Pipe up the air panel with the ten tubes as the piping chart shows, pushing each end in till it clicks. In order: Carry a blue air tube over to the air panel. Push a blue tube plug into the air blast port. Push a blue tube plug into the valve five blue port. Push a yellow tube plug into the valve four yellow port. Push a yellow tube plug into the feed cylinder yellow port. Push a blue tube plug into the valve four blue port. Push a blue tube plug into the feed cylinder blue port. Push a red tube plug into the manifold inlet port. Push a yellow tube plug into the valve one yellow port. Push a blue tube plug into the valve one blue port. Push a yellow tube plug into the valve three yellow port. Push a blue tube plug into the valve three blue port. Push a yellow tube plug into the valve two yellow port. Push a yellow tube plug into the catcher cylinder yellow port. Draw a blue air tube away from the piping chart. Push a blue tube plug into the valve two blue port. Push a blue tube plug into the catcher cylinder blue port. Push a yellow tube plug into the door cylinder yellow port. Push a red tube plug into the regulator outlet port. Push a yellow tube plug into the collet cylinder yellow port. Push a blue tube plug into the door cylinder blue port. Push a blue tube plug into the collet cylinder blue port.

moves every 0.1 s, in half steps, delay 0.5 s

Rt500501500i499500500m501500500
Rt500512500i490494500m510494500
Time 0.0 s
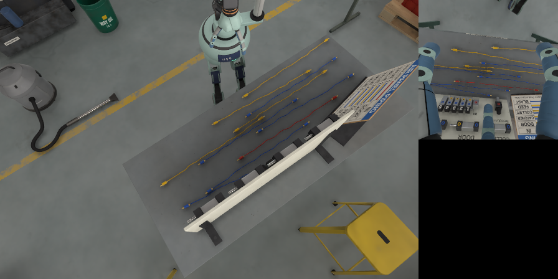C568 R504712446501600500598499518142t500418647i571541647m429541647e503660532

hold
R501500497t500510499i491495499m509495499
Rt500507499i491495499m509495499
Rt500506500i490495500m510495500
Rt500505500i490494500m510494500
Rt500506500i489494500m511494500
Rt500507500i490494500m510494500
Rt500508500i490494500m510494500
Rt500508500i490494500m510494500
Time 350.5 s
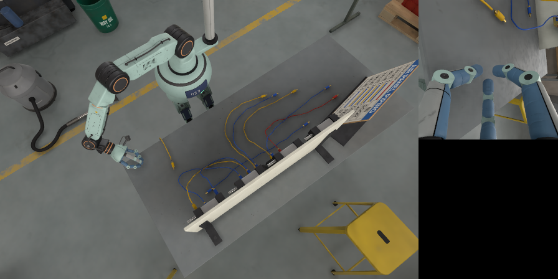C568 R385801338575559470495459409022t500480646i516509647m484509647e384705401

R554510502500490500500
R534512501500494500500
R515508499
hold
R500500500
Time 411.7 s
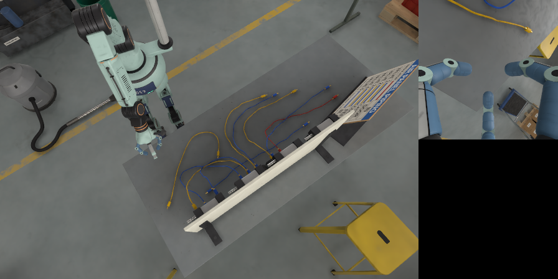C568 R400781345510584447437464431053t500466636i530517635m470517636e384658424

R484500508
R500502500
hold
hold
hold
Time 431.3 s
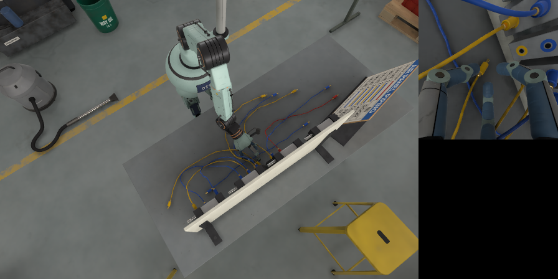C568 R531802339555559441456460420030t500477646i520511646m480511647e487684405

R499518498t500497502i497498499m500496500
Rt500501500i493496496m506491496
Rt500505498i489494494m511488493
R499514498
R499512498
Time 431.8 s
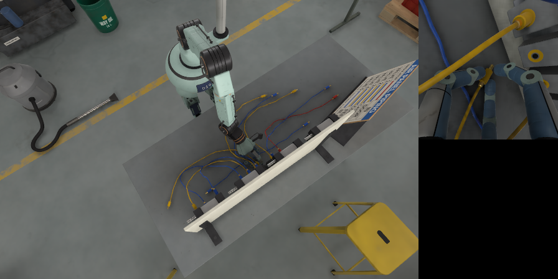C568 R534808336556558441457459419013t500489644i514508647m489511646e489691401

R499510498
R499508498
hold
hold
R499508498
R499504498
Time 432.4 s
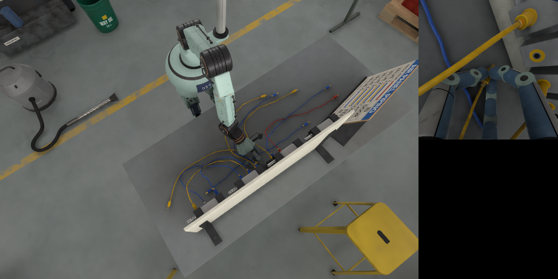C568 R534808336556558441457459419006t500491644i508505645m491512647e489691401

R499498498
R498490501
R494482508t500506497m510488493
R483472525t500505498i497499499m507491496
R473464537
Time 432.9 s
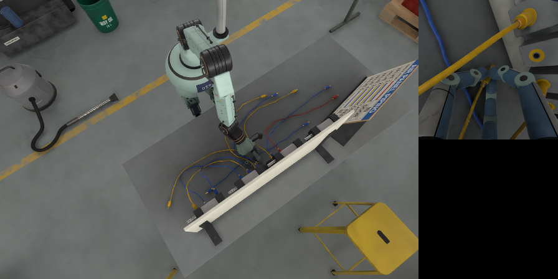C568 R534808336556558441457459419006t500491645i508504645m491512647e489691401

R468464543
R472468540t500507497i496498498m508490494
R483482525t500508496i495498497m510490493
R494494508t500509496i494497497m511489493
Rt500508496i495498497m509490494
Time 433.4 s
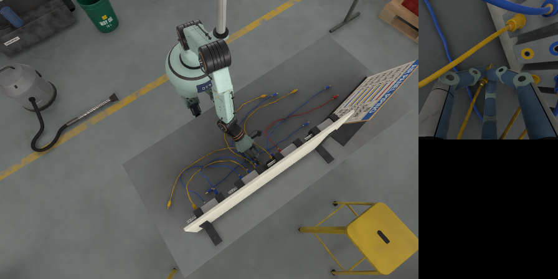C568 R531803339556559441457460419005t500488646i505502644m491510647e488686404

Rt500506497i497499499m507491495
R502498499
R509488495499506498500
R517478488497512499500
R524474479498518501500
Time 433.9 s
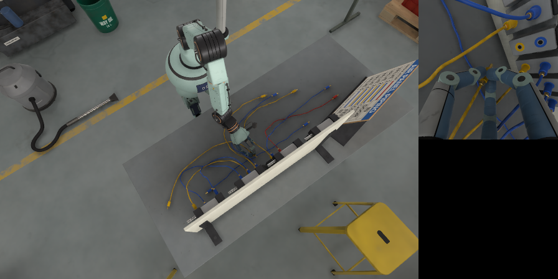C568 R526798346556559441457460419004t500488646i505502644m492510647e485679408

R530474470500520500500
R531480472501516502500
R526488478501510502500
R514494486501506502500
hold
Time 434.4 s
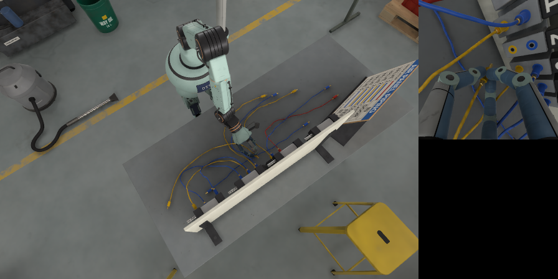C568 R529795344552558437452459422004t500488647i505502644m492510647e486677410

hold
hold
R501502497496506495500t500508496i496499497m508490494
R503504497491512493500m509490494
R503506497489514493500i495499497
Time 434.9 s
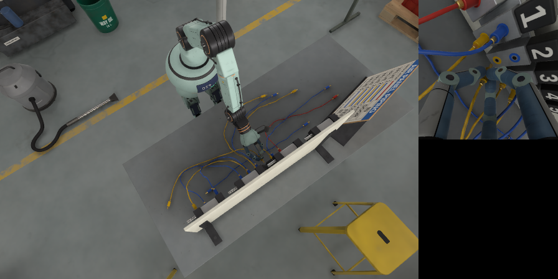C568 R535791338545559433445459427004t500488647i505502644m492510647e491676413

R503506497490512495500
R499504498494508496500
R500502500i496498498
hold
hold
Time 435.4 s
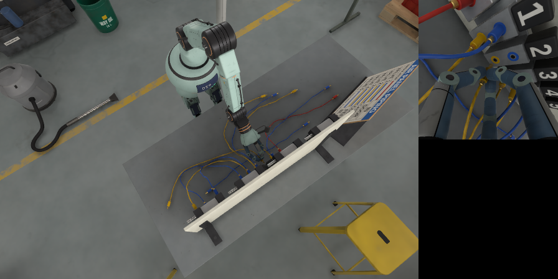C568 R535791338543555428439458432004t500488646i505502643m492510647e493677413

R506496500500502500500
R509494497
R511496494
R506500492
R502502493
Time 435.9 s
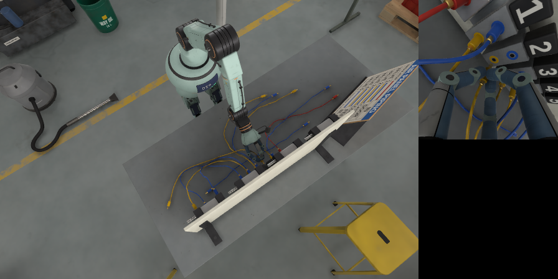C568 R535792337541551424435458437004t500488646i505502643m492509647e495679412

R500502494
R501502496
R501502497
R501502497
R501500497
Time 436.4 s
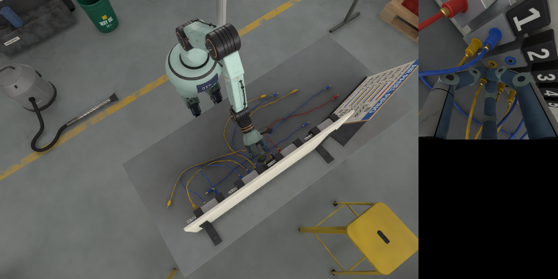C568 R537791336540551424435458437004t500488646i505502643m492509647e496679413

R503500497
R502500495
R504500494
R504500494t500509496i495498498m511489493
R506502492t500510495i494497497m512489492
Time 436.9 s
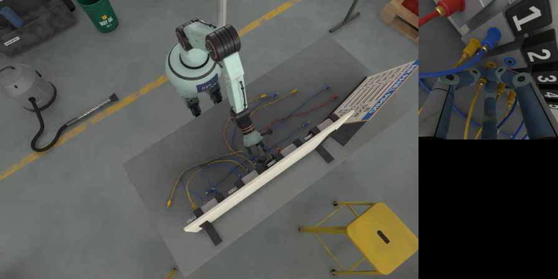C568 R537791335540551424434458437004t500488646i505502643m492509647e496680412

R506502492t500511494i493496496m514488490
Rt500510495i493497496m511489492
R503500497
hold
hold
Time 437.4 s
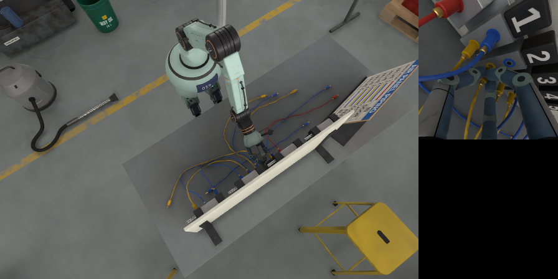C568 R537791334540551424434458437003t500488646i505502643m492509647e496680412

Rt500507497i495498497m508491494
R502502499498500501500t500502499i498499499m503497498
R500506500490496495500t500499500i501501500m499501500
R497510503479494488500t500497500i503502500m497502500
R495510504475492483500t500493500i509506501m492502500
R496512506475492483500t500492501i510506503m492501501
R494512506473492484500t500492501i509506503m491500501
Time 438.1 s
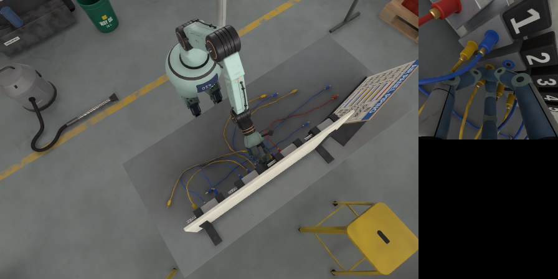C568 R538791334540551424434458437000t500490646i503501643m494509646e496680412

R494510506473492484500m495499501
R496510506473492484500t500496500i503502501m498499500
R498508505478494486500t500498500i502501501
R497506503487496492500t500499500
Rt500501501
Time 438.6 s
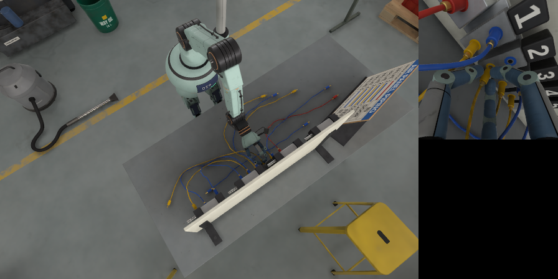C568 R537793334549531418433453442016t500482646i512507645m487511646e497689406

R500500500497500499500t500501500
Rt500502500
R500500500
Rt500505500i496498500m504497500
R499502498t500505500
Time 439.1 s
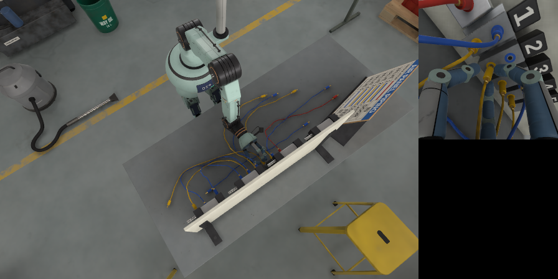C568 R536794335555511417431450447024t500478647i516509646m483510647e497702400

Rt500505500i496497500m504497500
R499502498t500505500i495497500m505497500
Rt500505500m505497500
R501496497t500505500i499500500m503498500
R505494496t500506497i492496496m507496496
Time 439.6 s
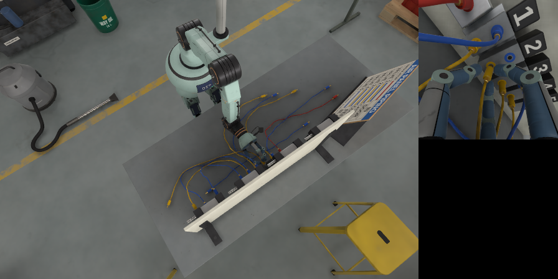C568 R536794335555510417431450448019t500482647i515509647m485509647e497702399

R507494491t500516491i480488487m520488486
R510496486t500524485i470482477m531482476
R511498483t500526483i468481473m533481473
R511500483
R512500481
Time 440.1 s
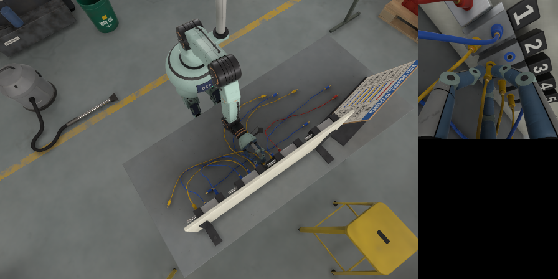C568 R536794335555510417431450448010t500487648i511507647m488507648e497703399

R512500481
R510500486
hold
hold
hold
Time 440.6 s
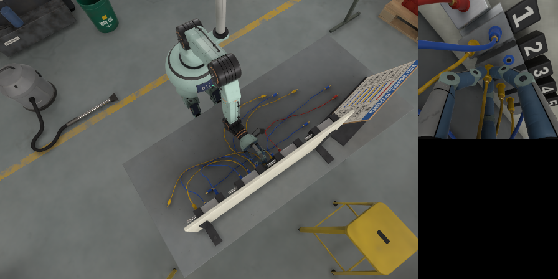C568 R537794333555511417431450448006t500489646i509505646m490506646e497702400

hold
R502500495
R497500503t500525484i469482475m532482474
R497500503t500519489i477487483m525486482
Rt500505496i492496494m509495494
R499500503t500495500i504502500m497502499
Rt500494500i506503500m495503500
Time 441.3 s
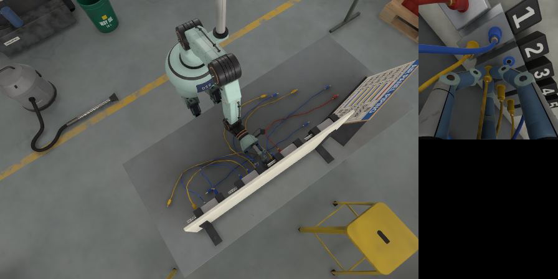C568 R538794332555511417431450448006t500489646i509505646m490506646e497702400

Rt500495501i505503501
R498500505t500493501i507504501m493504501
R490500519t500493500i506504500m494503500
R477500538t500495500
R465498557503500501500m498501500
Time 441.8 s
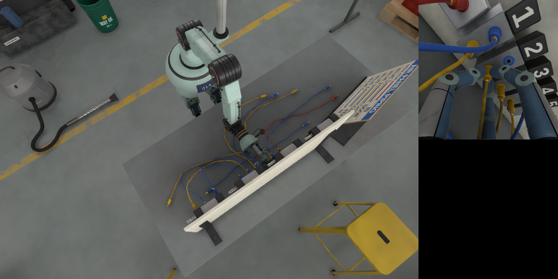C568 R538794333555510417431450448009t500487646i510506646m489506646e497702399

R456492573506500504500
R451476577514500510500
R451460570522502514500
R452452555528504518500
R448450539530506519500
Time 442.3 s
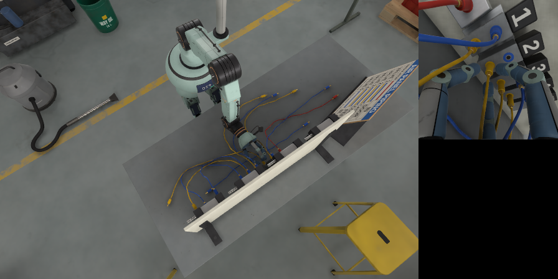C568 R535794337555511417431450448028t500477647i519511646m481511646e497702400

R436454518530512519500
R424458501528518518500
R413466482524522513500
R406476469520524510500
R403486460517526507500
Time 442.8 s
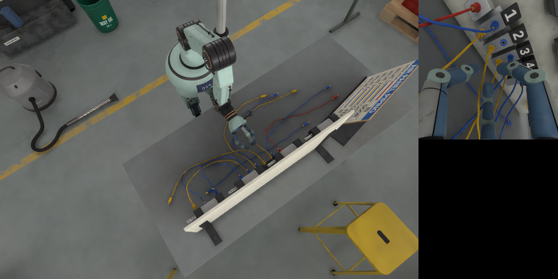C568 R522787356552528419435452441030t500477647i520512646m480511647e491683407

R401492459513530506500
R401496461510532505500
R403500464510532503500
R403504464507532502500
R402508462505532502500
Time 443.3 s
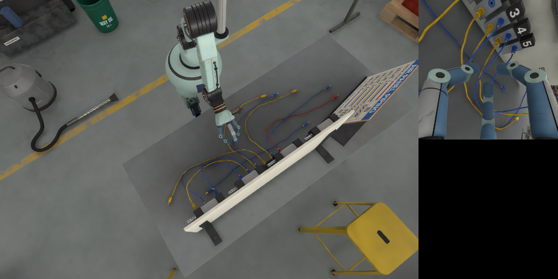C568 R501778356534552422431458441030t500477647i520512646m480511647e476661423

R403512458503534501500
R409516452501532502500
R412520444499532503500
R417524440496532501500
R424528434494528502500
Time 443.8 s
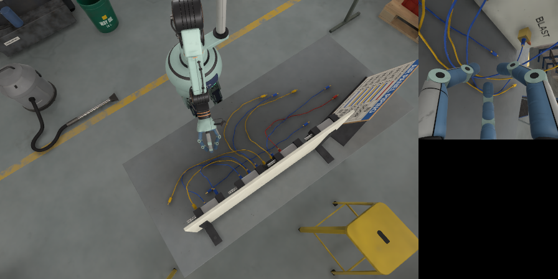C568 R474777346511561421418461458030t500477647i520512646m480511647e467658424

R429532430496526501500
R437540423496522501500
R445546422497518503500
R456550424499514503500
R467548431498510501500
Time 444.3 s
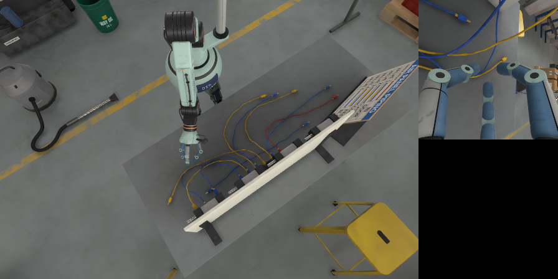C568 R448782332488561422409461483030t500477647i520512646m480511647e460665416

R476540443498508501500
R483530459
R493516479
hold
hold
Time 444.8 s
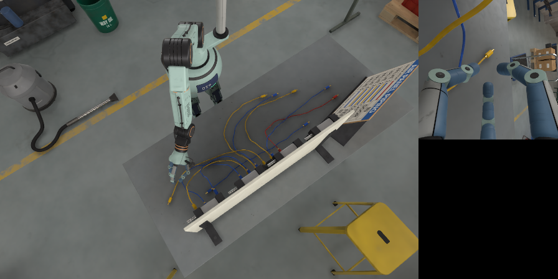C568 R432793313473559424408460501030t500477647i520512646m480511647e455680402

hold
hold
R495504487500502500500
R489508474
R484516465500504500500
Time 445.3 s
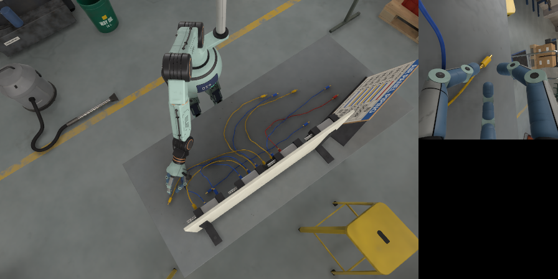C568 R428799303471559425409460504030t500477647i520512646m480511647e454689396

R482524462500506500500
R487532469500506500500
R492534477
R496530489
R499524496t500506500i495497500m505497500
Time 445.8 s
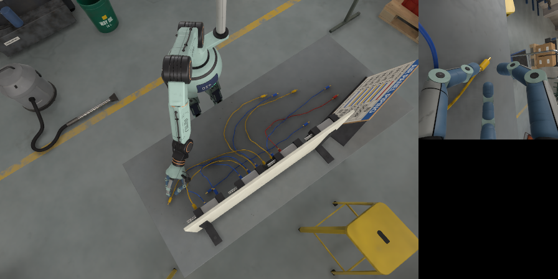C568 R426800300470559425409460505030t500477647i520512646m480511647e453691395

R498524501t500509501i490494500m509493500
R496522501t500508502i490494500m508493500
R496520501t500496501i498498498m500496499
R498520501t500496500i497498497m502493496
Rt500499498i495497495m506489493
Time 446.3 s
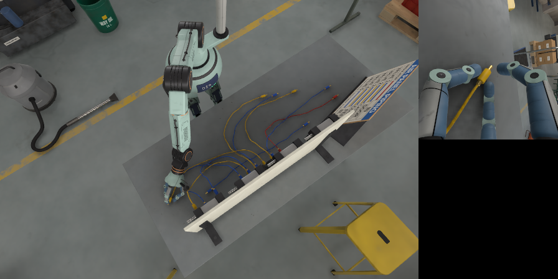C568 R424807293467558426409460509027t500480645i520512646m482512646e452701390

R499516503i494497496m506490495
Rt500501501m506490496
R498512505
R499510504m506489496
R499510503
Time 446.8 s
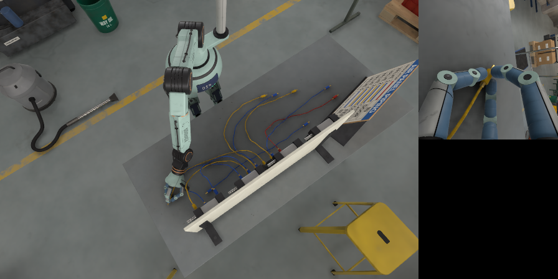C568 R423808293467558425409460509010t500490643i511506644m490512645e452703390

hold
hold
R499506503
R499500503
R499490503
R499480503
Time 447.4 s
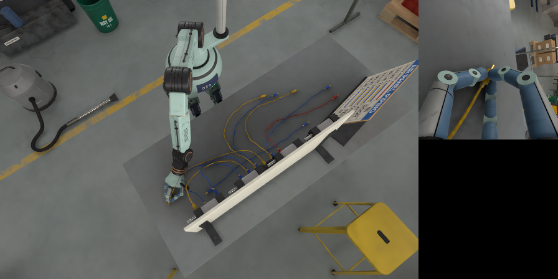C568 R423808293467558425409460509006t500490643i507504642m490511646e452702390

R501466504t500505498i500500501m504492497
R502456506t500504499i503502503m499495500
R502452506t500503498i504502503m497495500
R502456506
R501474504m500496499
Rt500502499m503497498
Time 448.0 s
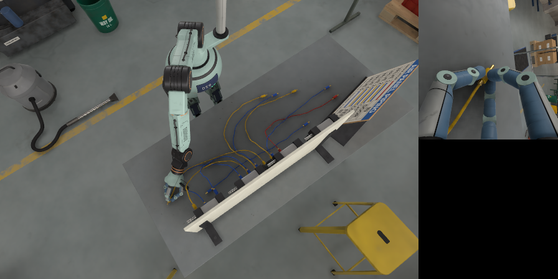C568 R423806293467559426409460508006t500486646i506504641m491509645e452700391

hold
hold
R499514498
R499530498t500502500m503498499
R499542496
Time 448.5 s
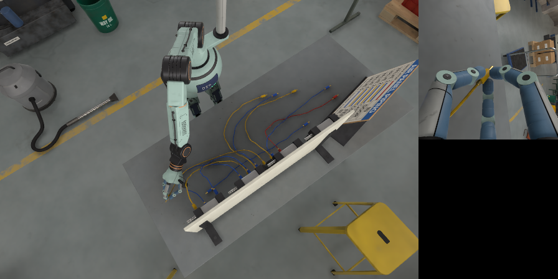C568 R424795295467559426409460508010t500487645i510505644m486507646e453691395

R499546496
R499540498t500503499
R500528500t500502499m502498499
R500514500t500501500m501499500
Rt500499500i501501500m499500500
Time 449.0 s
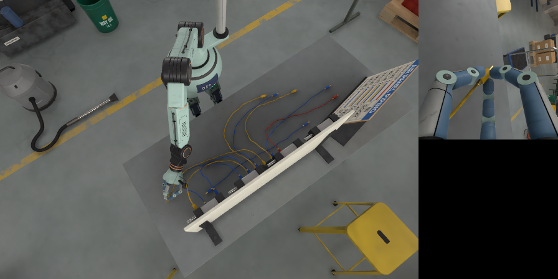C568 R424798295467559426409460508011t500486645i510505644m487508646e453694394

R500500500t500496500i503502500m497501500
Rt500494500i505503500m495502500
Rt500492500i507504501m493503499
Rt500492501i506504502m495502500
Rt500493501i505503502m496501500
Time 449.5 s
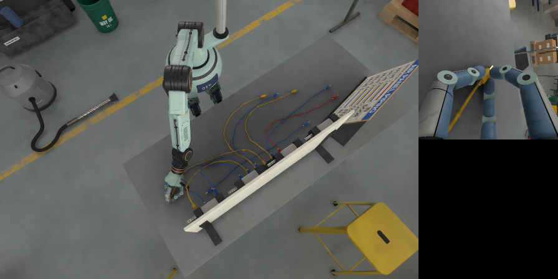C568 R424807294467559426409460508010t500487646i510505644m488509647e452701391

Rt500493502m497500501
R502498506i502501501m497500501
R505494509t500493503m497500501
R505494507t500495502m499500500
hold
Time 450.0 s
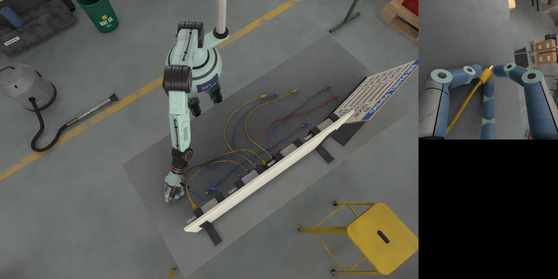C568 R423807294467559426409460508023t500481645i516509645m482511646e452700391

Rt500499500m501500500
Rt500502500
Rt500503500
R496506495500504500500t500503499
R494514494t500502499
